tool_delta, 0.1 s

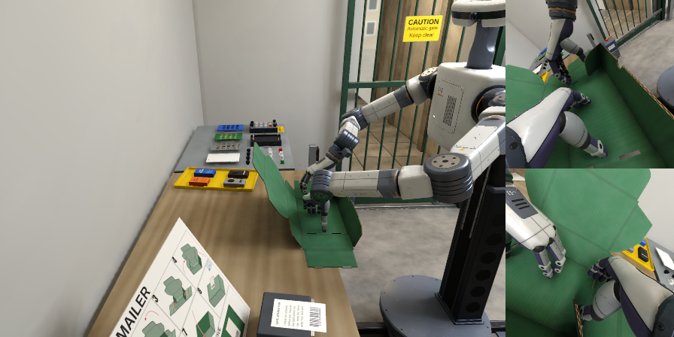R 221 636 1151, -3 98 -21, -100 -2 4, 63, tips 14 9 124, 21 87 125, 4 87 125, -13 87 122, -27 88 109. L 213 662 1013, 6 100 4, 5 3 -100, 93, tips 15 8 124, 21 -98 127, 4 -101 126, -13 -102 122, -28 -101 104. Base. Camera 1528, -1 42 91, 100 3 0

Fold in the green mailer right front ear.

R520499504500500500501t503499500l500500500 L501503508498501500498t499499500i501497499m501504501l500500500 B500500500
